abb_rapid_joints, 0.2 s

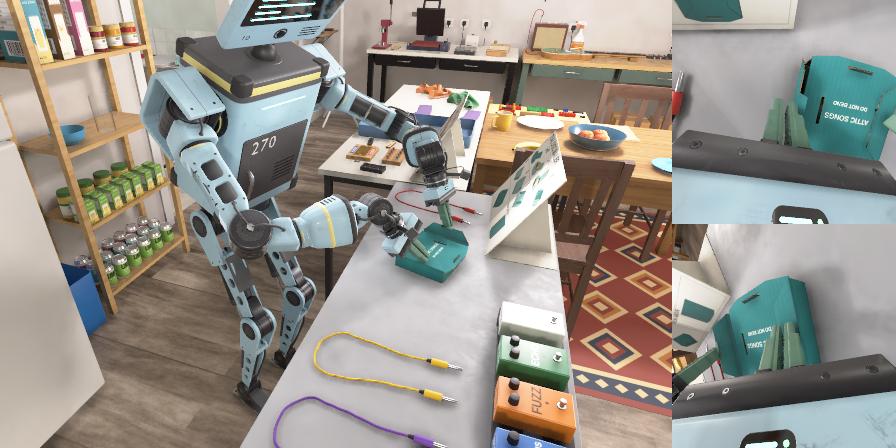R joints 69 14 -66 85 37 -56 -107, 573 50 55, 48 48 -74, -1 -84 -55, 4. L joints 71 42 -62 101 46 -78 -127, 560 226 70, 41 -5 -91, 0 -100 5, 5. Torso joints 460. Base. Camera 964 -875 716, -51 70 -50, 80 60 0
T_ROB_R: MoveAbsJ [69.3,14.0,-66.3,85.2,37.4,-55.5,-107.0], vmax, fine, tool0;
T_ROB_R: g_MoveTo 4.2;
T_ROB_L: MoveAbsJ [71.2,42.3,-61.8,101.2,45.7,-77.7,-127.4], vmax, fine, tool0;
T_ROB_L: g_MoveTo 5.4;
Set_torso [460.1];
Set_base [0.0,0.0,0.0];

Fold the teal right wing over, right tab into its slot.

T_ROB_R: MoveAbsJ [69.3,13.6,-66.7,84.3,37.5,-55.6,-107.2], vmax, fine, tool0;
T_ROB_R: g_MoveTo 7.5;
T_ROB_L: MoveAbsJ [70.0,40.1,-63.0,103.0,39.7,-76.5,-123.1], vmax, fine, tool0;
T_ROB_L: g_MoveTo 7.8;
Set_base [0.1,0.0,0.0];
